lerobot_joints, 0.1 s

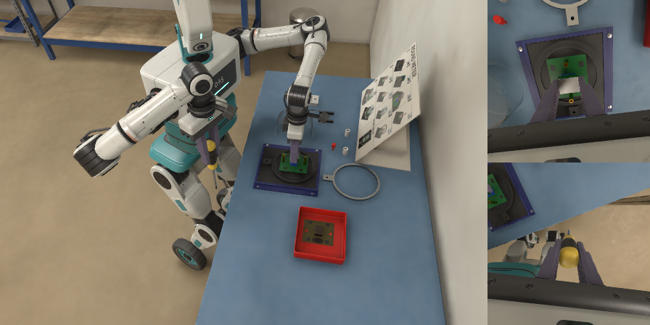R joints 137 59 -93 112 -52 114 -113, 320 -270 288, 0 1 -100, -11 -99 -1, 29. L joints 109 17 -104 96 -72 80 -81, 430 29 79, 0 0 -100, 39 -92 0, 37. Torso joints 322. Base. Camera 829 -788 1057, -40 53 -75, 82 56 -5
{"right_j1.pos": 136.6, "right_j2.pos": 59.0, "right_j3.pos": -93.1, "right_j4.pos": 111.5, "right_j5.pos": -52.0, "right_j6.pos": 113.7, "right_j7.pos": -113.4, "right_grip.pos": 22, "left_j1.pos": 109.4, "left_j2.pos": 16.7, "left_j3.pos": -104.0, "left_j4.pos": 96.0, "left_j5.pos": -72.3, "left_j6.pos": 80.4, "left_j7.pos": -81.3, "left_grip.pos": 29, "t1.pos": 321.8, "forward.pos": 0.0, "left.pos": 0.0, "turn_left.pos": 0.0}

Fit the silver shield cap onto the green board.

{"right_j1.pos": 136.6, "right_j2.pos": 59.0, "right_j3.pos": -93.1, "right_j4.pos": 111.5, "right_j5.pos": -52.0, "right_j6.pos": 113.7, "right_j7.pos": -113.4, "right_grip.pos": 0, "left_j1.pos": 109.1, "left_j2.pos": 16.7, "left_j3.pos": -104.1, "left_j4.pos": 96.3, "left_j5.pos": -72.7, "left_j6.pos": 79.9, "left_j7.pos": -81.1, "left_grip.pos": 0, "t1.pos": 321.8, "forward.pos": 0.0, "left.pos": 0.0, "turn_left.pos": 0.0}
